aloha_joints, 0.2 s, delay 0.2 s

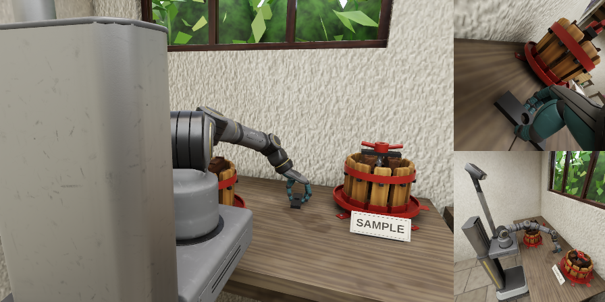R joints -23 91 -63 51 34 55 79, 615 -126 13, 1 0 -100, 9 -100 0, 27, tips 13 16 104, 20 56 105, 5 56 105. Torso joints 582. Base. Camera -388 -269 444, 89 37 -26, 38 -93 0
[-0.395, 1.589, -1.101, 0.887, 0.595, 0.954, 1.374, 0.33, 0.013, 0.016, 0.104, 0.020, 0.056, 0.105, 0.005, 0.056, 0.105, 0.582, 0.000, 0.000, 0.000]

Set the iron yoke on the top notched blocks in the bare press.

[-0.415, 1.557, -1.101, 0.932, 0.592, 0.944, 1.345, 0.15, 0.014, 0.040, 0.097, 0.018, 0.044, 0.101, 0.005, 0.044, 0.100, 0.582, 0.000, 0.000, 0.000]
